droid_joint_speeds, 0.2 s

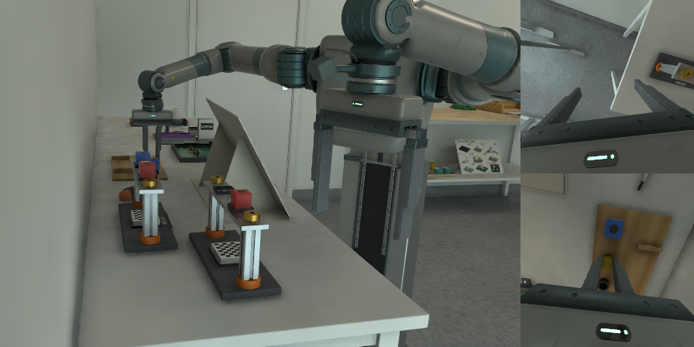R joints 85 119 -100 114 -94 76 -57, 214 -691 42, 0 0 -100, 79 -61 0, 26. L joints 95 29 -84 56 -91 100 13, 772 299 213, 0 1 -100, -23 -97 -1, 128. Torso joints 681. Base. Camera 1401 563 427, -80 -55 -24, -57 82 5

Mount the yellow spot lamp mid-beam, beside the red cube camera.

[0.01, 0.01, 0.01, 0.00, 0.02, 0.01, -0.02, 1.00, 0.01, 0.00, 0.00, 0.00, 0.00, 0.00, 0.00, 0.00, -0.004, 0.000, 0.000, 0.00]
